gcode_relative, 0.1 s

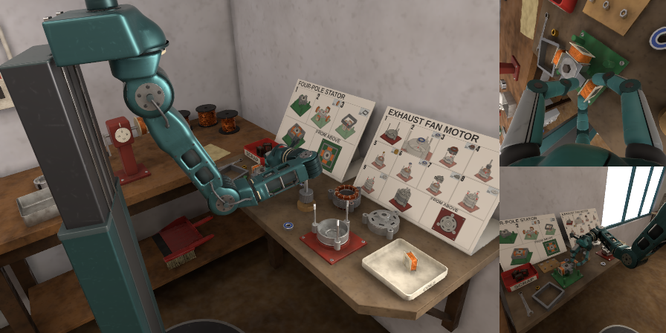R 392 236 80, -24 62 -74, 27 -69 -67, 30, tips 0 -15 148, 23 13 152, -24 14 152. Base. Camera 170 -848 732, 12 87 -49, 98 -19 -9

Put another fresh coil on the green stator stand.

G91 G1 X-0.3 Y-0.1 Z0.8 A0.0 B0.0 C0.0 S14.7
M100 (middle) 1.0 -1.0 0.0
